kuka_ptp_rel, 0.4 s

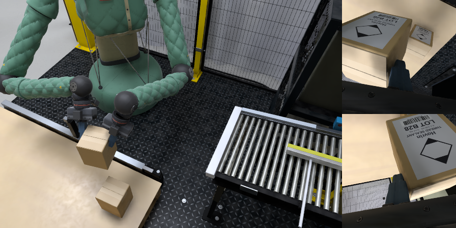R joints 22 44 -34 127 13 -94 74, 697 -301 504, 62 -24 -75, 47 87 11, 0. L joints 41 3 -44 93 42 -91 18, 772 -196 503, 15 -45 -88, 62 73 -27, 0. Torso joints 318. Camera 1376 -162 1377, -59 22 -77, 34 94 1

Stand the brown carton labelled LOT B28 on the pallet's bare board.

R: PTP_REL {A1 -7.32, A2 4.01, A3 3.23, A4 -1.95, A5 -2.17, A6 3.14, A7 6.83}
L: PTP_REL {A1 0.68, A2 -5.35, A3 -4.18, A4 -9.95, A5 1.33, A6 4.54, A7 -8.07}
